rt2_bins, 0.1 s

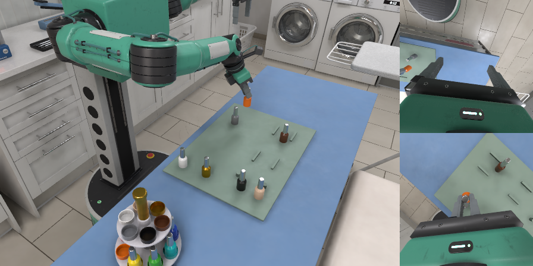R 525 102 152, 28 34 -90, 77 -64 0, 15. L 338 422 310, 1 0 -100, 0 100 0, 110. Base. Camera 881 -823 721, -41 68 -61, 85 52 1

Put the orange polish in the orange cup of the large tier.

0 126 109 130 128 128 128 254 128 128 128 128 128 128 0 128 128 128
